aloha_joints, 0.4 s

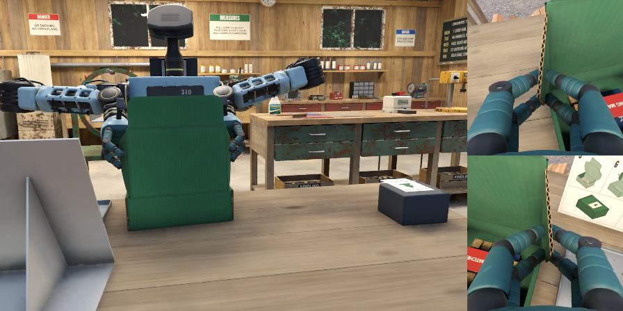R joints 97 61 -98 135 -142 64 -21, 516 -136 163, 80 19 -57, 29 -95 9, 0, tips 19 -5 130, 19 7 130, -19 7 130, -19 -5 130. L joints 115 50 -115 137 -141 72 0, 500 122 164, 82 -8 -56, -15 -98 -8, 0, tips 18 6 129, 19 -6 130, -19 -7 130, -19 5 130. Torso joints 604. Base. Camera 1383 -16 334, -97 17 -20, 17 99 -1
[2.011, 0.867, -2.010, 2.398, -2.466, 1.248, 0.006, 0.00, 0.018, 0.006, 0.129, 0.019, -0.006, 0.130, -0.019, -0.007, 0.130, -0.019, 0.005, 0.130, 1.686, 1.064, -1.702, 2.363, -2.481, 1.120, -0.359, 0.00, 0.019, -0.005, 0.130, 0.019, 0.007, 0.130, -0.019, 0.007, 0.130, -0.019, -0.005, 0.130, 0.604, 0.000, 0.000, 0.000]

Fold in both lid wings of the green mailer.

[1.903, 0.545, -1.940, 2.300, -2.464, 1.669, 0.433, 0.00, 0.018, -0.016, 0.116, 0.019, 0.026, 0.105, -0.019, 0.026, 0.105, -0.019, -0.028, 0.106, 1.631, 0.781, -1.720, 2.352, -2.669, 1.570, 0.109, 0.00, 0.019, 0.017, 0.116, 0.019, -0.027, 0.105, -0.019, -0.027, 0.104, -0.019, 0.026, 0.107, 0.603, 0.000, 0.000, 0.000]
